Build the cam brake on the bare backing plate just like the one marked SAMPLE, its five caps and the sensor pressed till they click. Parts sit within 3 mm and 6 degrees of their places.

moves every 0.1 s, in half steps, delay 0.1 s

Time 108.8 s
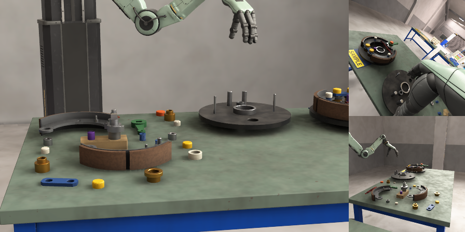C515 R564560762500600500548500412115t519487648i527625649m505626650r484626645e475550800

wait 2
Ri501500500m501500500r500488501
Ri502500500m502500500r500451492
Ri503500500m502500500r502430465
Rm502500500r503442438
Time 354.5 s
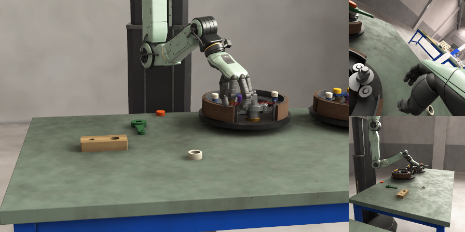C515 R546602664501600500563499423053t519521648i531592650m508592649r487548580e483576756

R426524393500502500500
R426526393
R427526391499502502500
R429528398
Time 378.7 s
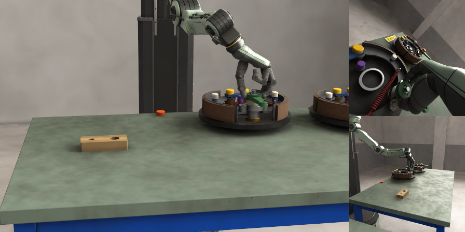C515 R567598692501600491599501517045t520524649i531588650m507587650r487552568e511538769

hold
R500504500500500500500t501522496i498489498m500489497
Rt501500500i500500501m500499500
R500502500t500499500i500501500m500501500
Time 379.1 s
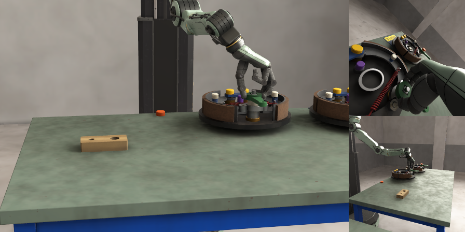C515 R567598692501600491599501516045t519523649i531588650m507587650r487552568e511539770

hold
R499500502t500501500i500500499m500501500
R499498502t500500499i500501500m500501500
Rt500496500i500505500m500505500r500500501
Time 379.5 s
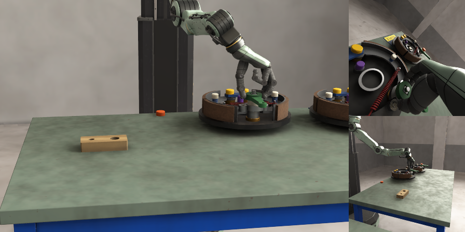C515 R567598692501600490599501516050t519521649i531590650m507589650r487552568e511539770

Rt500493499i499509500m501508499r500498505
Rt500494500i499507500r500499506
Rt500498500i500502500m501503500r500499506
R500496500r500499506
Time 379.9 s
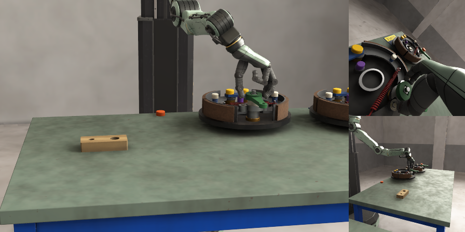C515 R567598693500600490599501516063t519515648i531598650m508597650r487550572e511539770

R497478500i500498500m500499500r500498505
R491460506t500501500r500499504
R471460518503504500500
R449470531503508500500
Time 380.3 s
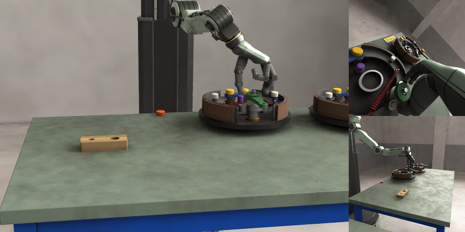C515 R566594693500600490599501516062t519515648i531596650m508597650r487548579e510540770

R430484542503510500500
R412504556504510501500
R399518564504512501500
R396524564504514501500
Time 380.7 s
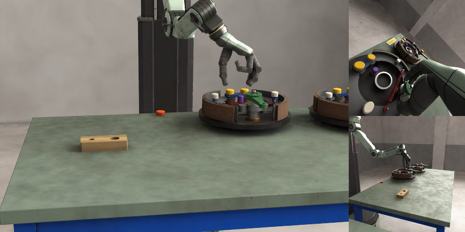C515 R551590702500600492600501509062t519516648i531596650m508596650r487549580e502552781

R396524564507514500500
R395524566507512500500
R395524566506512502500
R396522564506514502500
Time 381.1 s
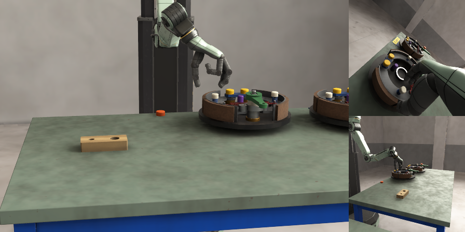C515 R528595717500600494600500498062t519516648i531596650m508596650r487549580e491564797

R396522564507514500500
R395524566506512499500
R397530565504512501500
R404542560506512502500
